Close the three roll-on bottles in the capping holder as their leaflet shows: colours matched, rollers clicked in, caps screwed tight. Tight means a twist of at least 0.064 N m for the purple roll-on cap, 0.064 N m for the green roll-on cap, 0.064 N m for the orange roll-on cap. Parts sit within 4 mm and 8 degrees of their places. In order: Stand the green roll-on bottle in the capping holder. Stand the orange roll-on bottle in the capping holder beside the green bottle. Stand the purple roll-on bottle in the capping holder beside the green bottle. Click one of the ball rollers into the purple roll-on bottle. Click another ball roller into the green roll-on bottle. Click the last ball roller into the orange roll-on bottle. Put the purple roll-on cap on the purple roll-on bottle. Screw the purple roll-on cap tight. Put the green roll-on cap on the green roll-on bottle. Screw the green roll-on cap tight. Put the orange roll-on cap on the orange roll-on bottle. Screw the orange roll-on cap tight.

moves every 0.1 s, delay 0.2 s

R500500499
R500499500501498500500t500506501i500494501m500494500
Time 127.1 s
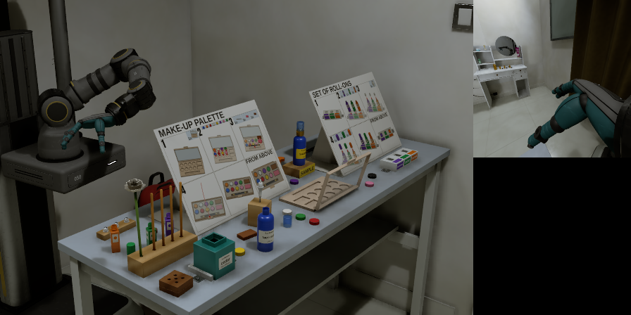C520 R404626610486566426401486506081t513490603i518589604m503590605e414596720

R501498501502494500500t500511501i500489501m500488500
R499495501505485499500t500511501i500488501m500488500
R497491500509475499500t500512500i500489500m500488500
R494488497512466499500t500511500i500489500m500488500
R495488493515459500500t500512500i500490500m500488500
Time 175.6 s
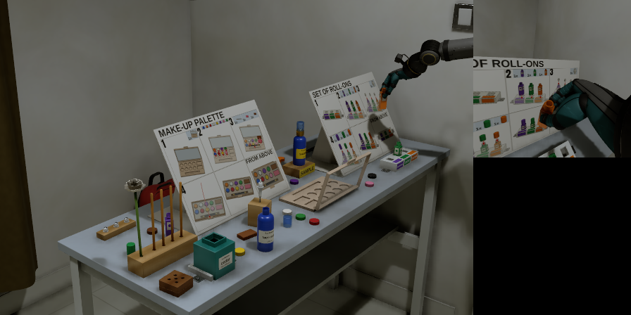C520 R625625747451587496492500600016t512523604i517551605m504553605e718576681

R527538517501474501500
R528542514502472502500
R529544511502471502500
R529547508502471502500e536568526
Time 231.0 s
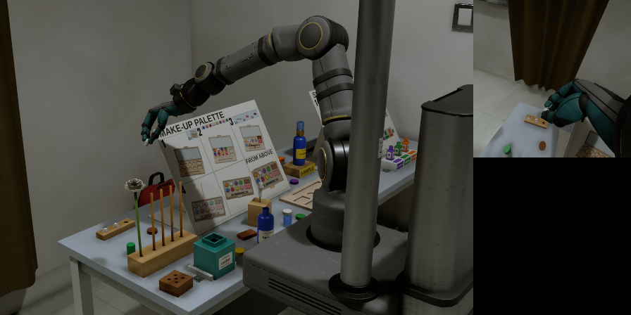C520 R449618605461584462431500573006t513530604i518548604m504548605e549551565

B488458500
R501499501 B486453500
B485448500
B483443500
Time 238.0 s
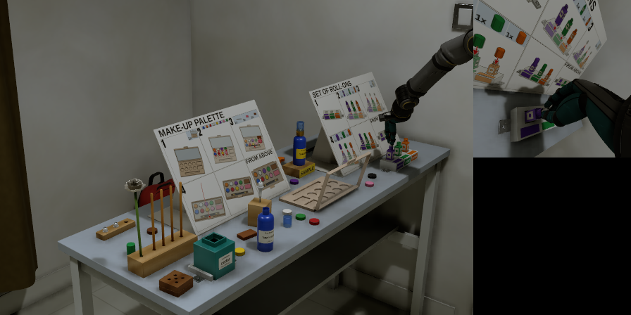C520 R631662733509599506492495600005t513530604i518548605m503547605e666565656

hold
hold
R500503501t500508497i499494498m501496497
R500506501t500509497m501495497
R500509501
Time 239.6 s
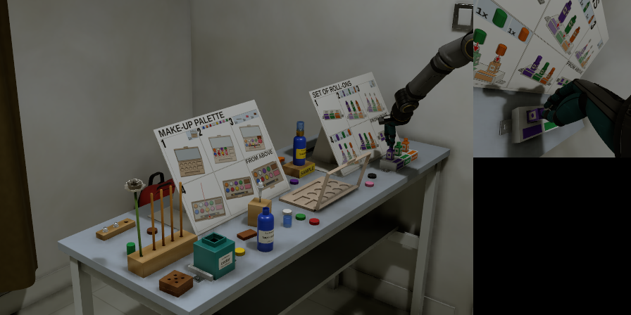C520 R630664733508599507492494600003t513531604i518546604m503547604e664567656

R501500500t500498500i501502500m500502500
Rt500497500i500503500m500503500
Rt500494500i500507500m501506500
Ri499508500m501507500
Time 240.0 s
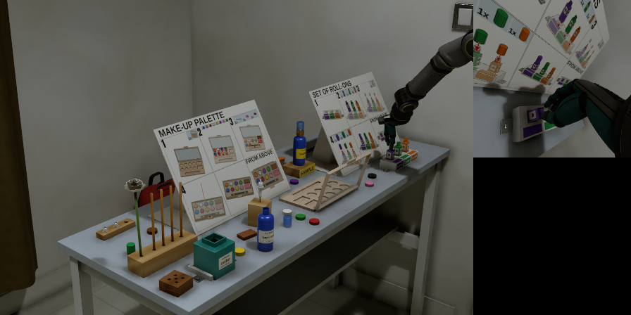C520 R630664733509599506492495600008t513528604i519549605m503550604e665566656

Ri499506501m501505501
Ri499502501m500502501
R500496500
R499489500i500499500m500499500
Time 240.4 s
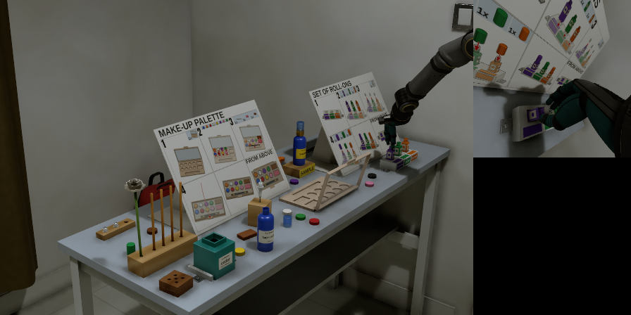C520 R631664733509599506492495600021t513523604i518557605m504556605e665566656

R497475500499497503500m500499500
R492459500498494507500
R488444500496490514500
R483433499494489521500
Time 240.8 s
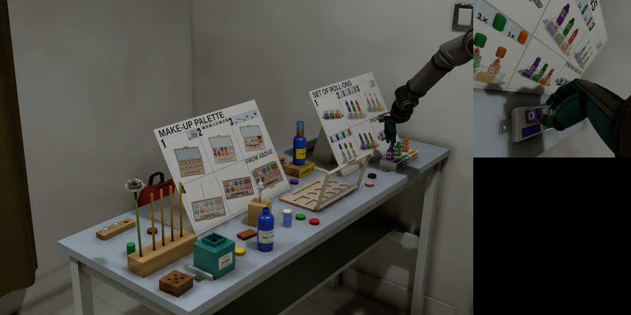C520 R630660733507600505491495599021t513523604i517556605m504556605e668563656

R480426498493489527500
R477423496492490531500
R476424492492492532500
R476429488492495531500
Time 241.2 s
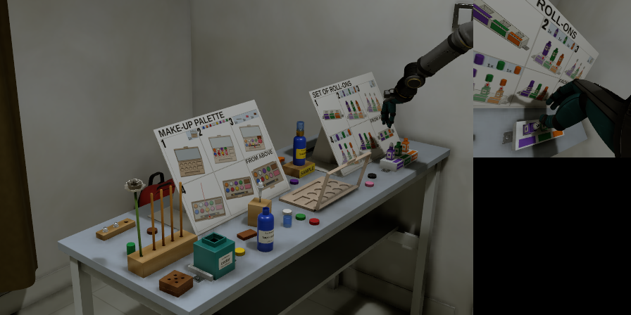C520 R625643732489599500482498598020t513523604i517556605m504556605e680554657

R479440486493497526500
R485456487495498519500
R490473490496499512500
R495487494498499506500
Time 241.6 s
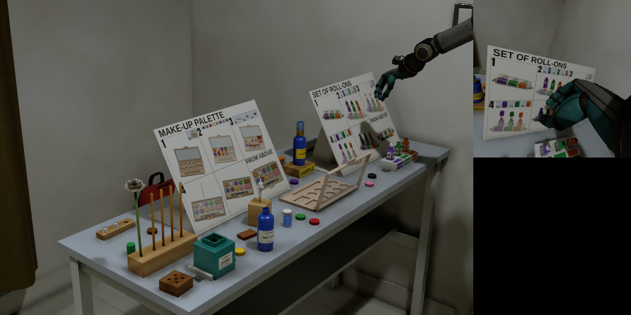C520 R616620728458590490476499597020t513523604i517556605m504556605e696548657

hold
hold
hold
hold
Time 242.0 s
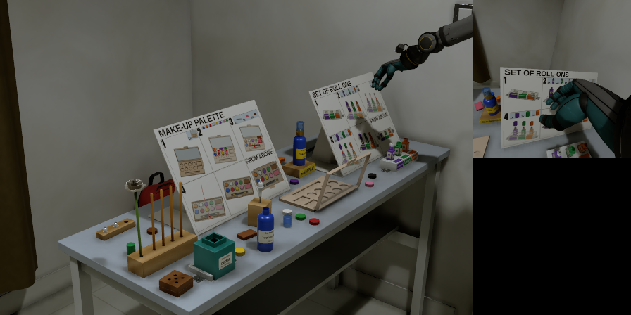C520 R614613725449585487475500597020t513523604i517556605m504556605e699547656

B500501500
B501505500
B503510500
B505516500
B506522500
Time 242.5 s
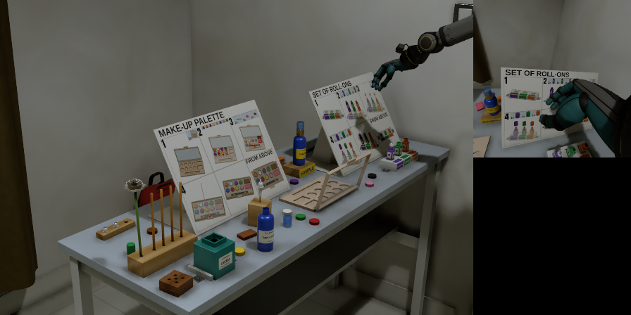C520 R614613725449585487475500597020t513523604i517556605m504556605e699547656

B507528500
B509534500
B510539500
B511544500
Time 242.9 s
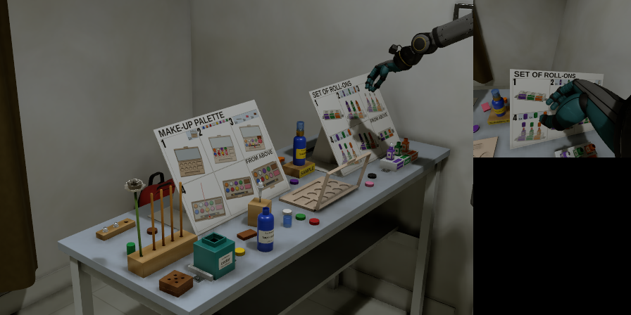C520 R605613719449585487475500597020t513523604i517556605m504556605e689547649

B513548500
R500499500 B514553500
B515557500
B516561500
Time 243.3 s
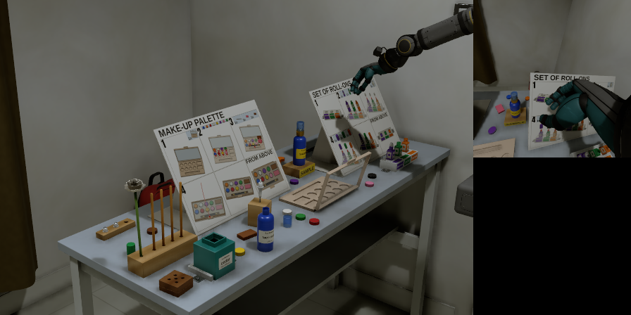C520 R590613708449585487475500597020t513523604i517556605m504556605e673547638

B517565500
B518568500
B519570500
B519572500
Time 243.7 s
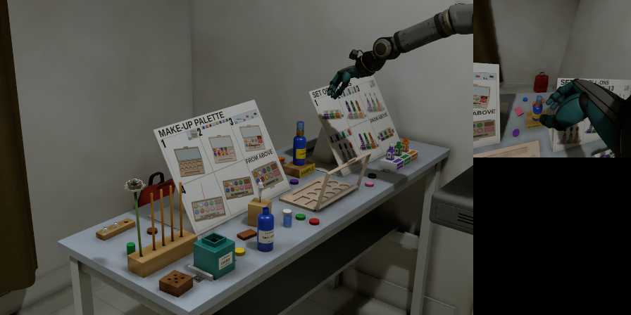C520 R568613694449585487475500597020t513523604i517556605m504556605e651547622

B519574500
B520576500
B520577501
B520578501
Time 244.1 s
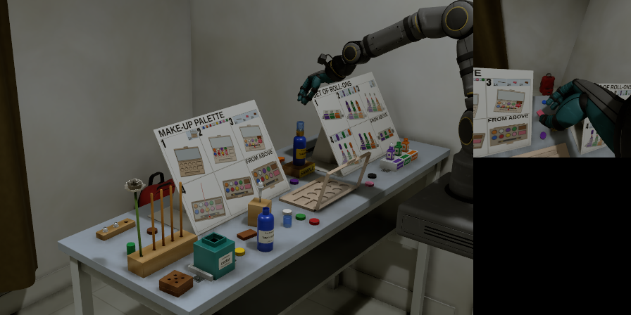C520 R547613679449585487475500597020t513523604i517556605m504556605e632547609

B520577500
B521577500
B520576500
B520575500
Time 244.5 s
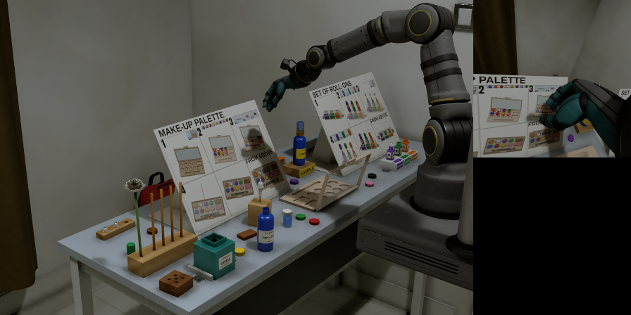C520 R520613660449585487474500597020t513523604i517556605m504556605e606547591

B519573500
B519570500
B518568500
B517565500
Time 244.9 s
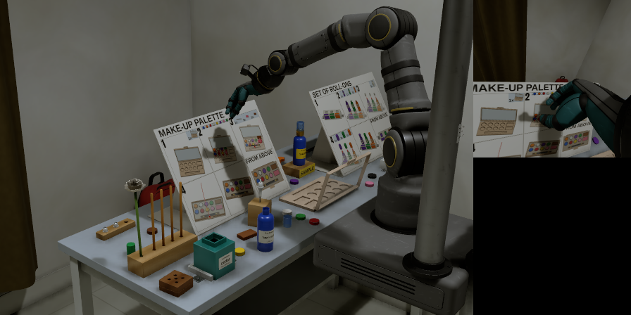C520 R494613642449585487474500597020t513523604i517556605m504556605e580547573

B516562500
B515558500
B515554500
B513549500
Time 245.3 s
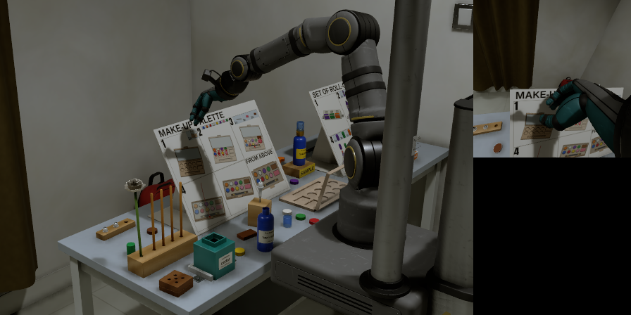C520 R469613624449585487474500597020t513523604i517556605m504556605e553547554

B512544500
B510540500
B509535500
B508529500
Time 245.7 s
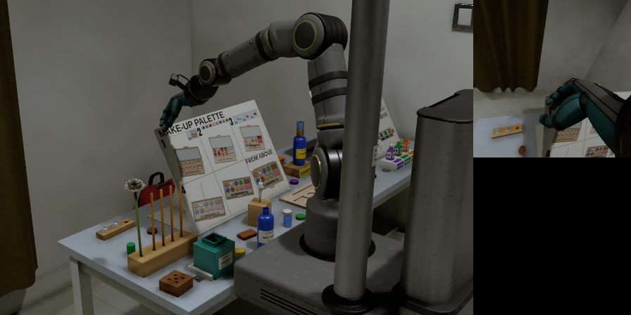C520 R454613614449585487474500597020t513523604i517556605m504556605e540547545

B506523500
B505518500
B503512500
hold
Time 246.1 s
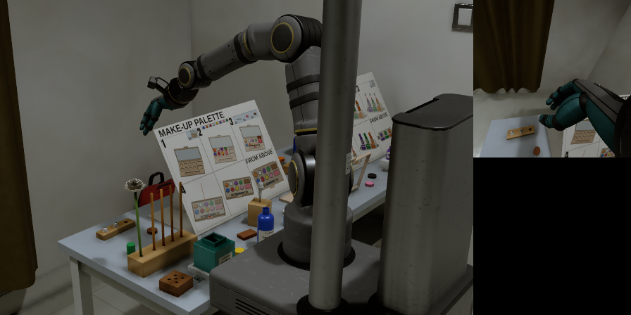C520 R443613606449585487474500597020t513523604i517556605m504556605e528547537

hold
hold
hold
hold
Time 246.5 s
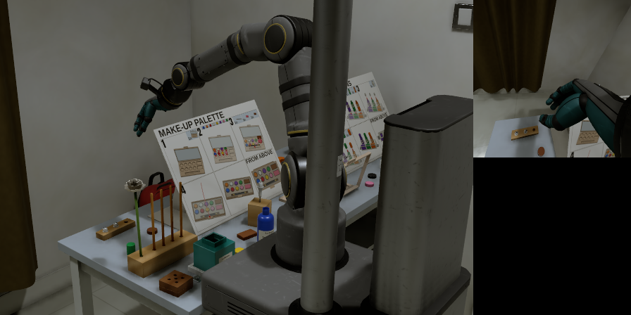C520 R441613605449585487474500597020t513523604i517556605m504556605e527547536

R496504503500498499500
R492510505500495499500
R486524507501489498500
R480538507501482498500
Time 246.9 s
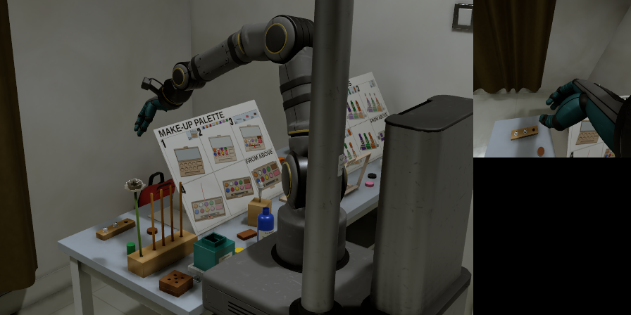C520 R441613605449585487474500597020t513523604i517556605m504556605e527547536

R475552507502476496500
R472562506503472494500
R471568505506470491500
R471571503509470489500
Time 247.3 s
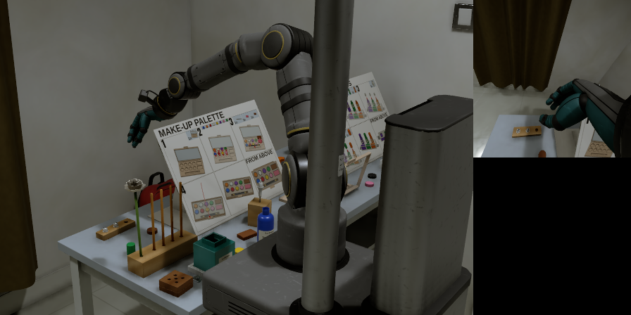C520 R436623607455587480459500591020t513523604i517556605m504556605e526554547

R472572502513471486500
R473572500517473484500
R477568500520477482500
R481562500522481482500
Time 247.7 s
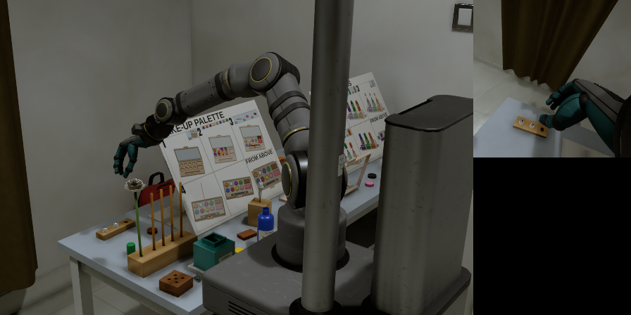C520 R426648608475594476429500571020t513523604i517556605m504556605e516577562

R487547500520486485500
R492532500516490490500
R496517500510494495500
hold
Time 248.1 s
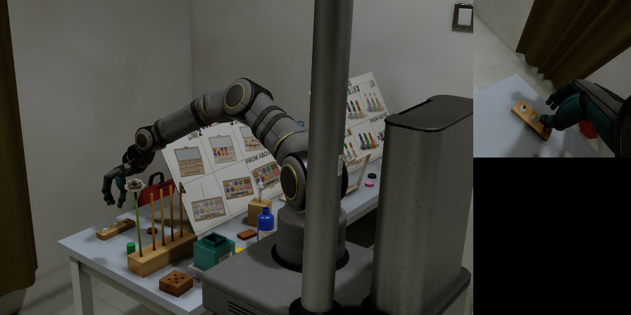C520 R421666609495599491417501556020t513523604i517556605m504556605e506585561

R499502500502499499500
hold
hold
hold
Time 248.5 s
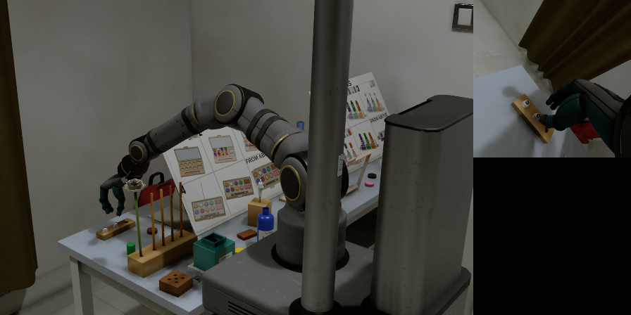C520 R420670609500600500414500551020t513523604i517556605m504556605e502587560

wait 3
R501504501
R502510501
R502518501
R502523501
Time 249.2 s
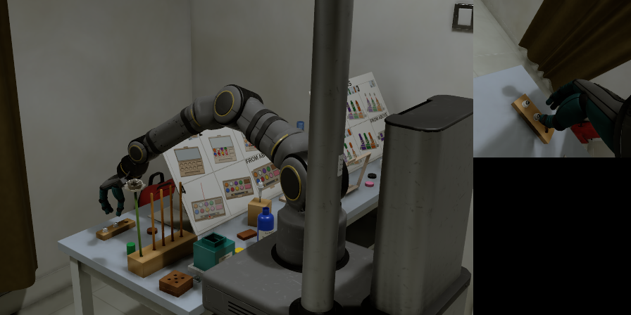C520 R420670609500600500414500551020t513523604i517556605m504556605e502587559

R501521501
R501517501
R501510500
R501505500
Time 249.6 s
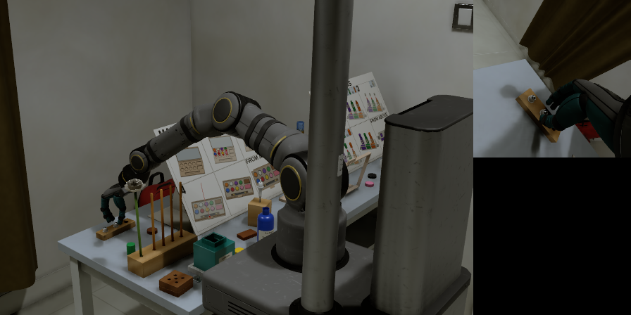C520 R421678609500600500414500551020t513523604i517556605m504556605e501591560

hold
Rt500502500i500497500m500497500
Rt500504500i500495500m500495500
Rm500495500
Rt500503501i500494500m500495500
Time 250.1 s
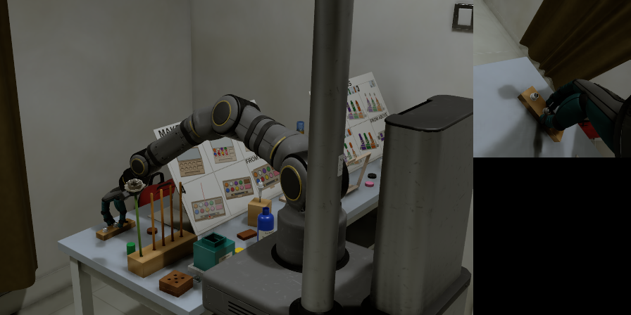C520 R421679609500600500414500551018t513524604i517555605m504554605e501592560

Rt500503501i500495500m500496500
Rt500502500
Rt500503499i500498499m500499499
Rt501507497i500497498
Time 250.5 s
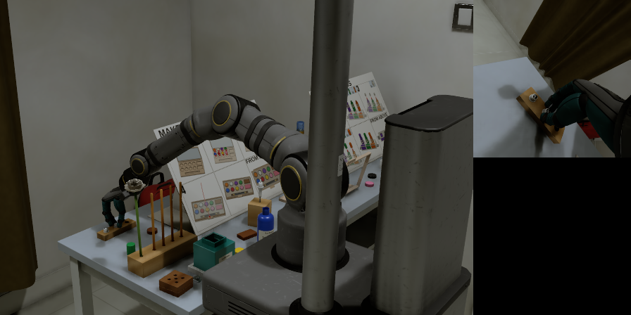C520 R421679609500600500414500551010t513527605i518550606m504549605e501592560

Rt501510496i500495497m500498498
Rt501508497
Rt500504499i500496499m500497499
hold
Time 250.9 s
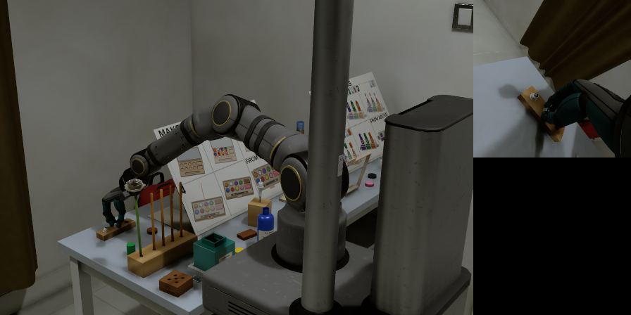C520 R421679609500600500414500551006t513529604i518547604m504548605e501592560

hold
hold
R500493500
R502486499498501501500
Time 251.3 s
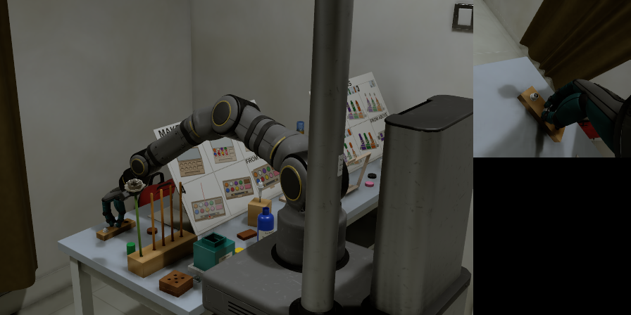C520 R421679609500600500414500551006t513529604i518547605m504548605e501592560

R508472495493502504500
R516461489487503508500
R525448484481505512500
R532438482477508516500t500507498
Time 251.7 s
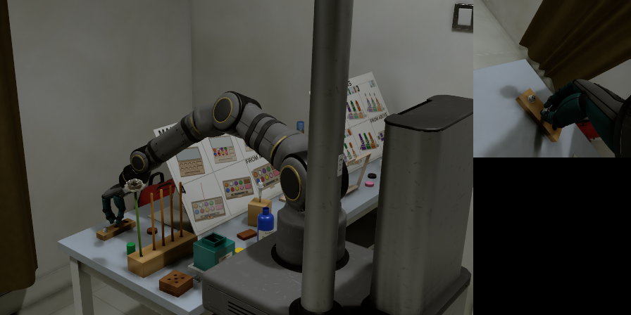C520 R421676609499600498415500552006t513529604i518547605m504548605e502590561

R536431484477512517500t501508498i499496499m500497499e570463507
R537427487478517517500t501509498
R537426492481521516500i499495498
R536427497484524514500i500494498m500495499
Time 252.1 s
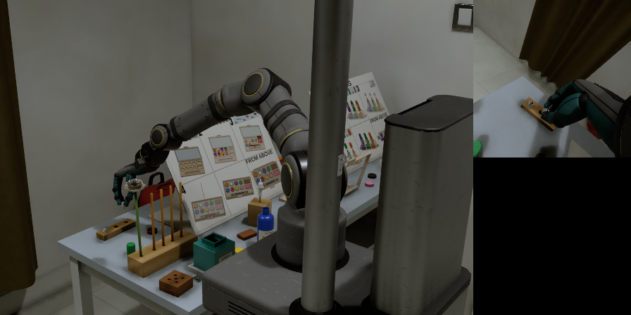C520 R431655603481595476420499560005t513529604i518547605m503548605e525575564

R536432502489524511500
R534440506492523508500t501509497i500494498
R529456508495518505500
R522471508497512504500t500508498
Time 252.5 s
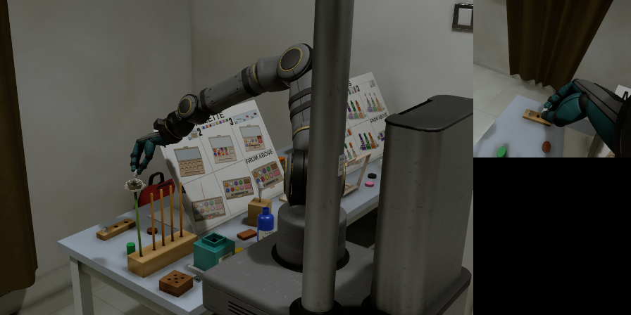C520 R442632602460586469438499579005t513529604i518546605m503547605e539560555

R514485506498506502500t500507498i499495498
Rt500504499i499497499m501497498
Ri500498500
Rt500504499m501498499
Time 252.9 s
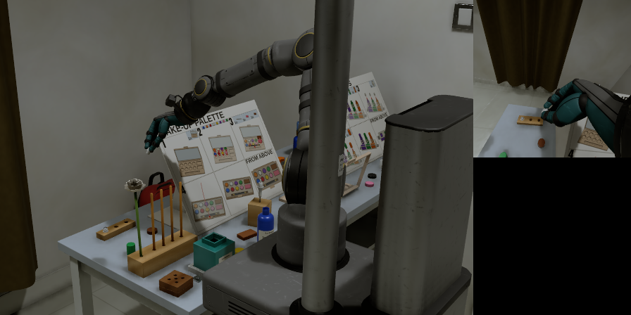C520 R449623604452583472450500586005t513529604i518546605m503547605e543556550

hold
hold
B500499500
B499494500
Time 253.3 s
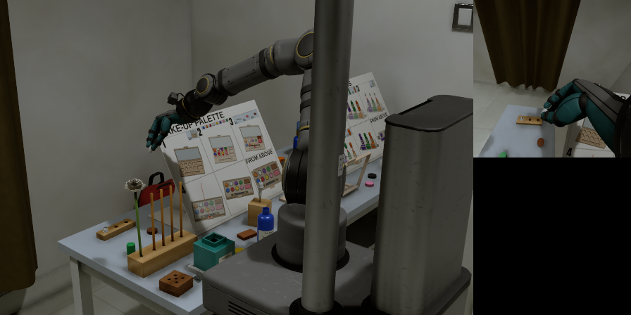C520 R449622604452583472450500586006t513528605i518546605m504547605e543556550

B498488500
Rt501504499i499498499 B497481500
Rt501503499 B497474500
B496467500
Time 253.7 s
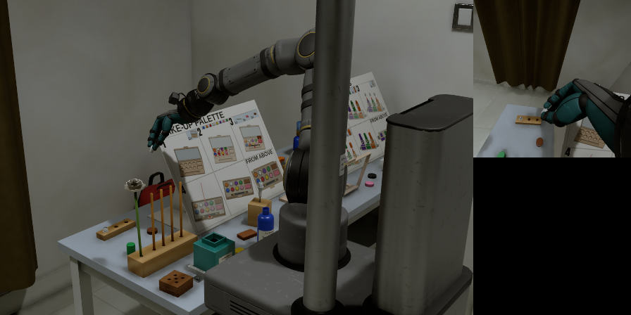C520 R451622606452583472450500586006t513528605i518546605m504547605e546556553

Rt500504499 B494461500
B493455501
Rt500505499 B493450501
B493444500
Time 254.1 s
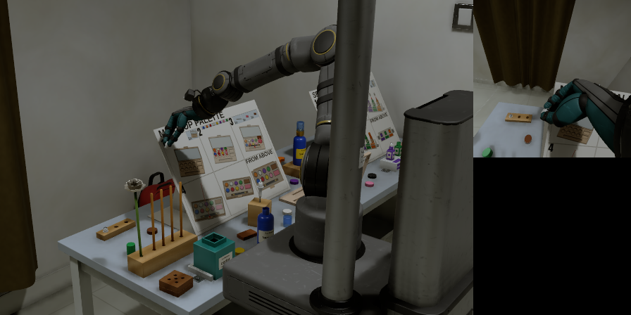C520 R461623615452583472450500586006t513528605i517546605m504547605e558556563

B492440500
B491435500
B490432501
B489429501
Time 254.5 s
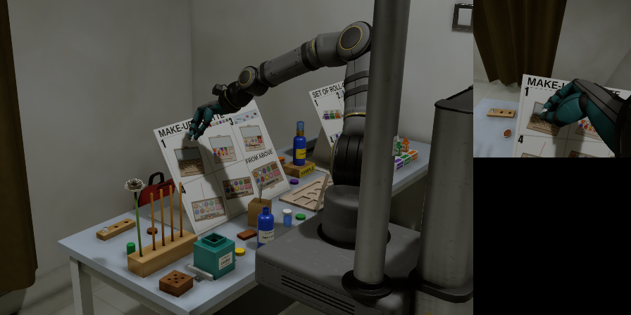C520 R478623631452583472449500586006t513528605i517546605m504547605e576556579

B489426500
B489424500
B489423500
B489422501
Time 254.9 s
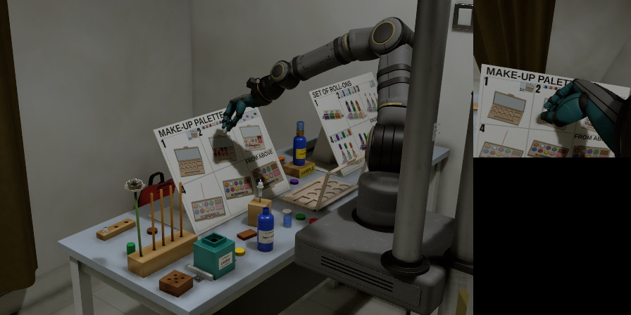C520 R500622650452583472449500586006t513528605i517546605m504547605e598556599

B489422501
B489422501
B489423500
B490425500
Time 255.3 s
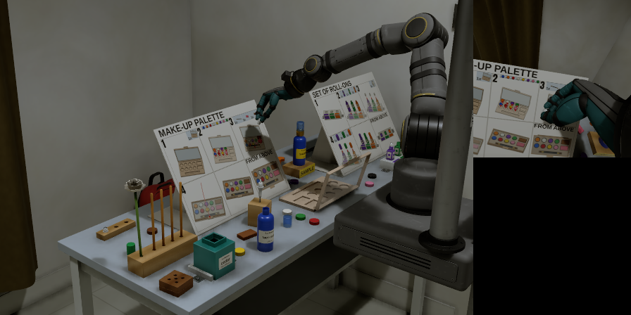C520 R521622668452583472449500586006t513528605i517546605m504547605e616556615

B490428500
B490431501
B491434501
B492438500
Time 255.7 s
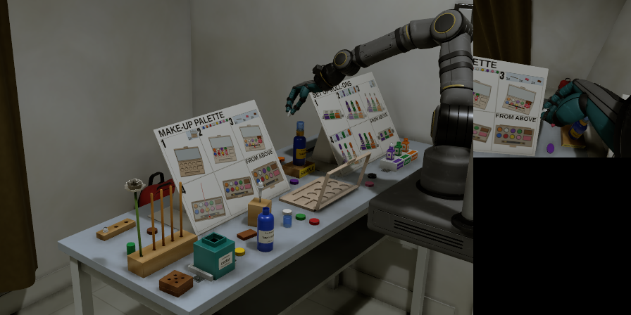C520 R546623691452583471449500586006t513528605i517546605m504547605e644556640

B492442500
B492447500
B493453500
B494459500
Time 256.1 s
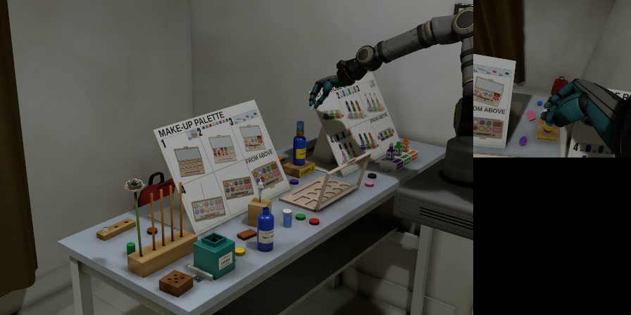C520 R563623706452583471449500586006t513528605i517546605m504547605e657556653

B495465501
B496471501
B497478500
B498485500
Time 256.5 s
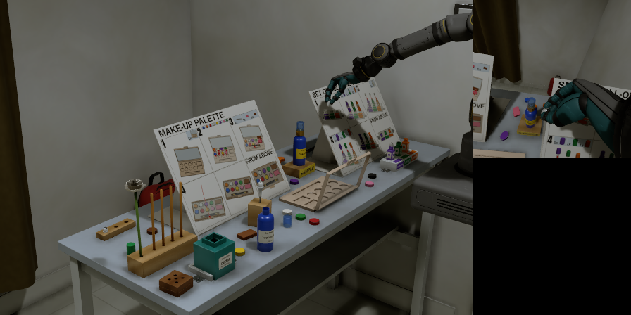C520 R577622719452583471449500586006t513528605i517546605m504547605e673556666

B499492500
hold
hold
hold
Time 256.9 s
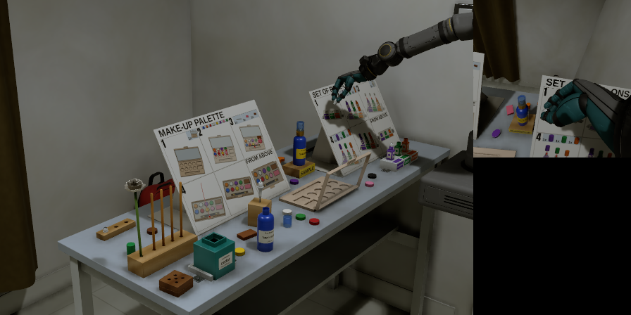C520 R581622722452583471449500586006t513528605i517546605m504547605e676556669

hold
hold
R499497502502501496500
R499496503505501491500
R501498503511501481500
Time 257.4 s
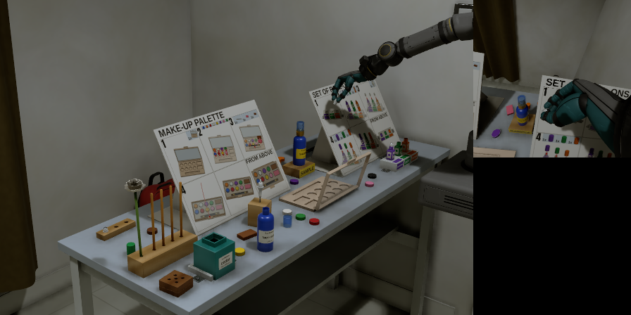C520 R581622722452583471449500586006t513528605i517546605m504547605e676556669

R506502502517500472500
R514507502522500464500
R522511503524501460500
R532517506524504459500
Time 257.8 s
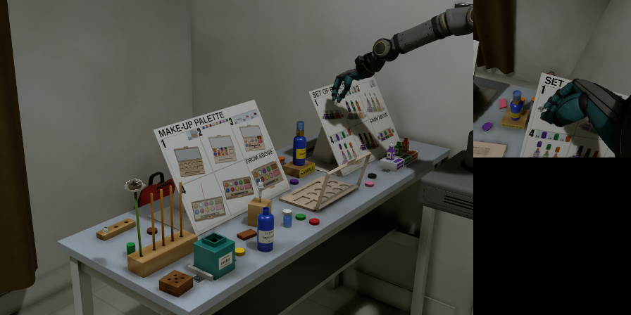C520 R582623723466592479449501586006t513528605i517546605m504547605e667551664

R540523509523508460500
R551530513520514465500e473503491
R559536517517518471500
R565540521511523481500
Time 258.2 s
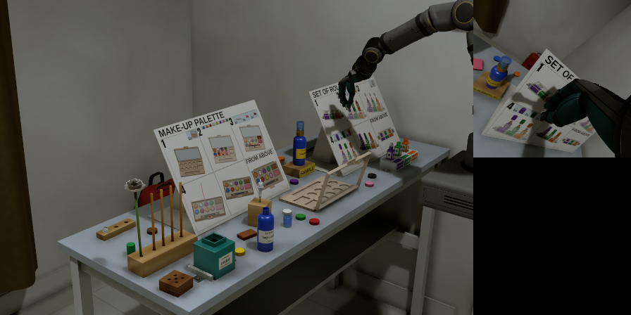C520 R593630726513599506453500588006t513528605i517546605m504547605e652548652

R568543524506526491500
R570544526502529506500
R571545527500531519500
R567543526500529525500
